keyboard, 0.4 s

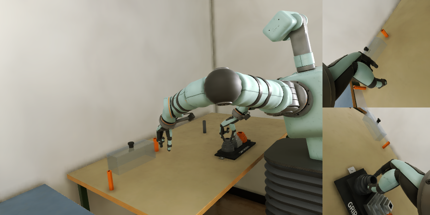R 288 426 1179, 0 100 -2, -93 1 36, 13, tips 13 21 104, 13 56 105, 6 37 53. L -15 359 958, 0 100 0, 56 0 -83, 25, tips 12 -13 104, 13 -65 106, 5 -37 62. Base. Camera 507, -2 20 98, 100 8 0

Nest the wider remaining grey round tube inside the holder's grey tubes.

R> r8 w1 z4 thumb 0 -7 1 index 0 7 1 L> a11 w72 x2 thumb 0 2 0 index 0 -1 0 middle -1 0 0
